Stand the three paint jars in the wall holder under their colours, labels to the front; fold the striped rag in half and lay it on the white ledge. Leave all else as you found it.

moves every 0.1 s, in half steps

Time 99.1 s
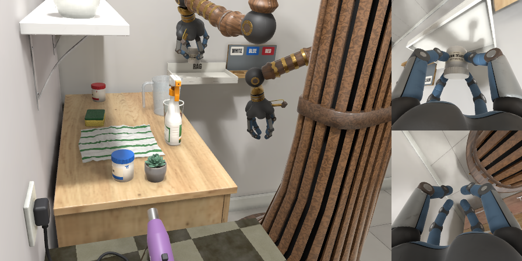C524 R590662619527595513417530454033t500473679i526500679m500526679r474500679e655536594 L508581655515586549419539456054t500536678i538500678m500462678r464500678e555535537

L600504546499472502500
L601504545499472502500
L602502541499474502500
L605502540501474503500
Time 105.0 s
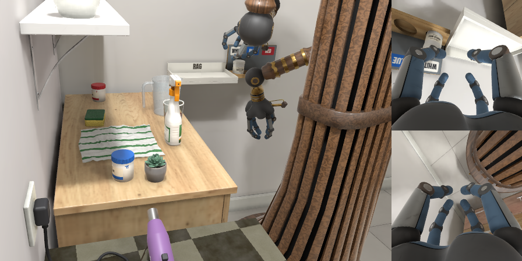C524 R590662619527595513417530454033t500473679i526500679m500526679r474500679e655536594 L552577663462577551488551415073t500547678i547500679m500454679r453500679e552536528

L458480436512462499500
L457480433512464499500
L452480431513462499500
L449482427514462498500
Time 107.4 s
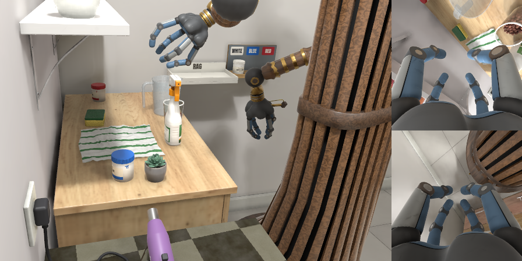C524 R589662619527595513417530454033t500473679i526500679m500526679r474500679e655536594 L476565552424564486560576523073t500547678i547500679m500454679r453500679e527512460

L449502414511464500500e538486464
L453504418513464499500e539490471
L457506420511464500500e540494478
L460508421511464500500m500499500e540498485
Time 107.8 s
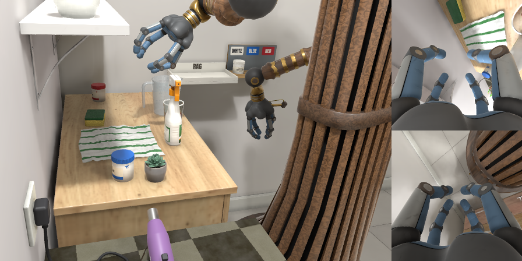C524 R589662619527595513417530454033t500473679i526500679m500526679r474500679e655536594 L466567534431566471551573545073t500547678i547500679m500454679r453500679e536509453

L466512424513464499500e540500489
L469514427513464499500e542504494
L472514429512464499500e541506501
L478516431513464499500e538508504
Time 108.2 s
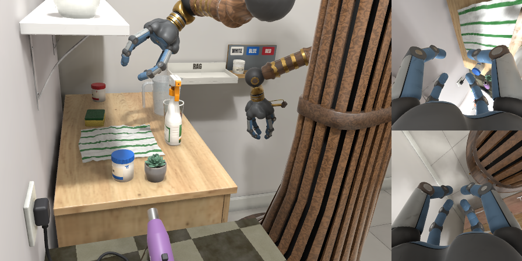C524 R589662619527595513417530454033t500473679i526500679m500526679r474500679e655536594 L459571517441570460536567565074t500547678i547500679m500453679r453500679e545510452

L483518434514464502500e537510505
L488522438514466502500e538512508
L492522439515466500500e536512512
L495522441515466500500e536512514
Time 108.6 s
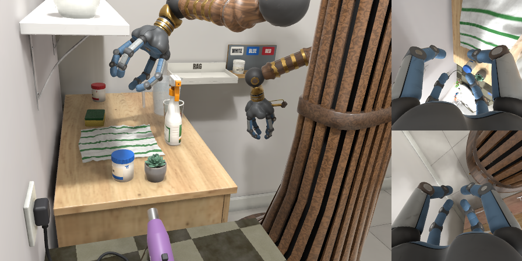C524 R589662619527595513417530454033t500473679i526500679m500526679r474500679e655536594 L457576503452575454516559579074t500547678i547500679m500453679r453500679e553512454

L498524445515466500500e535512515
L500526445514466502500e534512517
L502526446514466502500e531512518
L504526447516464503500e530514520
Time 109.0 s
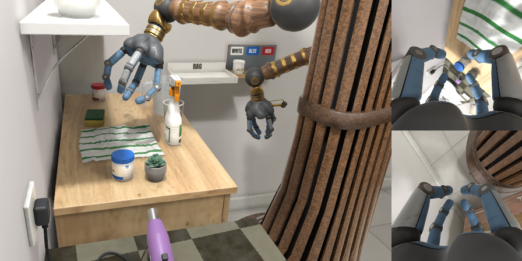C524 R589662619527595513417530454033t500473679i526500679m500526679r474500679e655536594 L457582491464580452494549587074t500547678i547500679m500453679r453500679e561515458

L507528449514464502500e528514521
L509528449514466502500e525514522
L509530449514466502500e524514526
L509530449513464501500e519516526
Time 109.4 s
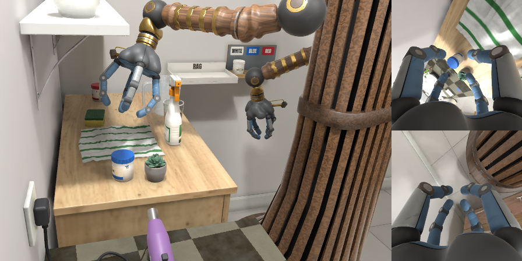C524 R589662619527595513417530454033t500473679i526500679m500526679r474500679e655536594 L459589480476585453469539587074t500547678i547500679m500453679r453500679e566518463

L510530452513464501500
L510524463510472502500
L505510483
L504500495
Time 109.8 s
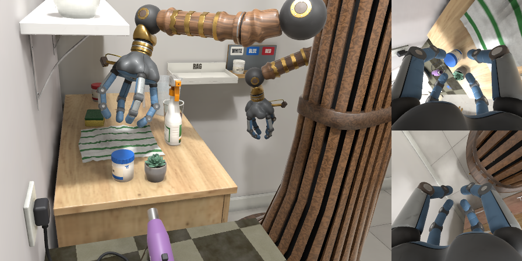C524 R589662619527595513417530454033t500473679i526500679m500526679r474500679e655536594 L460594474482587455455534583074t500547678i547500679m500453679r453500679e569521467

hold
hold
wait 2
L504496502
hold
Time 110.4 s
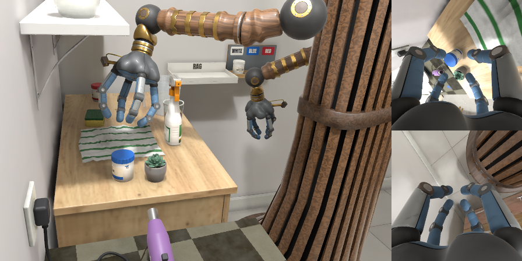C524 R589662619527595513417530454033t500473679i526500679m500526679r474500679e655536594 L460593474482587454456534583074t500547678i547500679m500453679r453500679e569521467

hold
hold
L507514479504484500500
L512528459509470500500e504514526
L513532456511468500500e502512525
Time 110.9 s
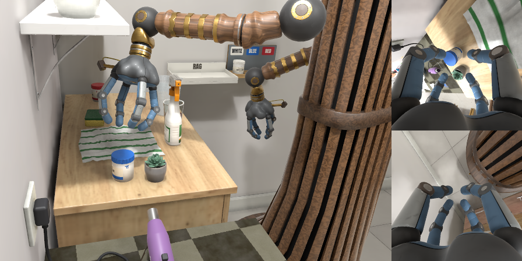C524 R589662619527595513417530454033t500473679i526500679m500526679r474500679e655536594 L462597470487589456447532578074t500547678i547500679m500453679r453500679e569522470

L512526464508474501500e502510521
L508520471505480502500e499510517
L506514476502488501500
L506508487500494500500
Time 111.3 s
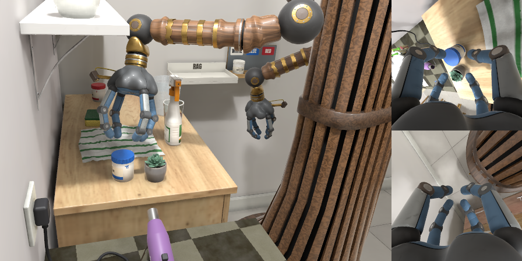C524 R589662619527595513417530454033t500473679i526500679m500526679r474500679e655536594 L463602463494591458435528571074t500547678i547500679m500453679r453500679e569524474

hold
hold
L499504488t500503501i503500500m500497500r497500500
L498510475t500506501i506500500m500495500r494500500
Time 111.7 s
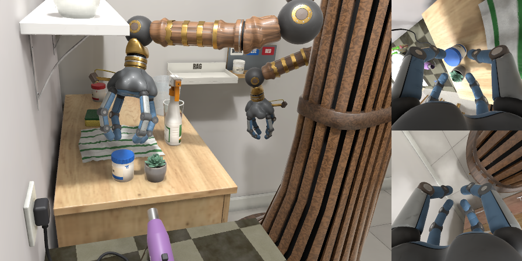C524 R589662619527595513417530454033t500473679i526500679m500526679r474500679e655536594 L463603462494590458434528570075t500547679i547500679m500452679r452500679e569524474

L499524467m500495500
L497538468t500503500e495498496
L498546475501500503500e492500499
L500546485e494502504
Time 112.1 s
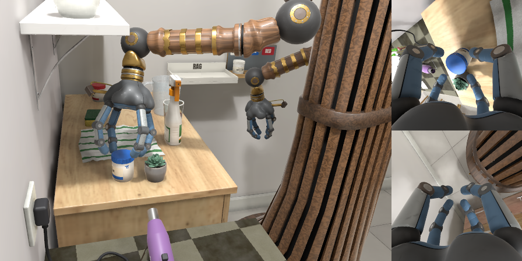C524 R589662619527595513417530454033t500473679i526500679m500526679r474500679e655536594 L462611455494591458434528570085t500552679i553500679m500447679r447500679e568524474

L503536493e495502507
L503522497e496502505
L503510499
hold
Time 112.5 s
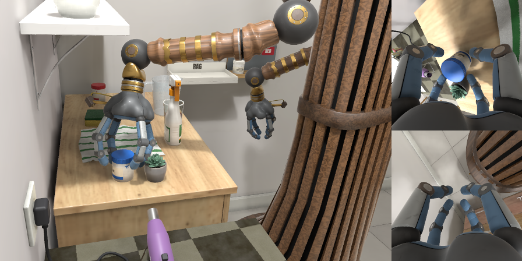C524 R589662619527595513417530454033t500473679i526500679m500526679r474500679e655536594 L462617454493591458434527570085t500552679i553500679m500447679r447500679e567525475

hold
Lt500496500i496500500m500503500r503500500
Lt500491500i491500500m500509500r509500500
Lt500487500i487500500m500513500r512500500
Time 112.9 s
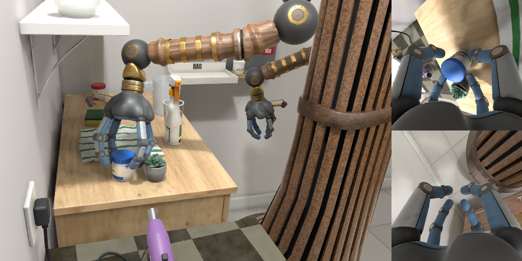C524 R589662619527595513417530454033t500473679i526500679m500526679r474500679e655536594 L462617454493591458434527570074t500546679i547500679m500452679r452500679e567525475

Lt500487500i487500500m500513500r513500500
Lt500487500i487500500m500513500r513500500
Lt500492500i488500500m500513500r513500500
Lt500499499i499500499m500500499r502500499
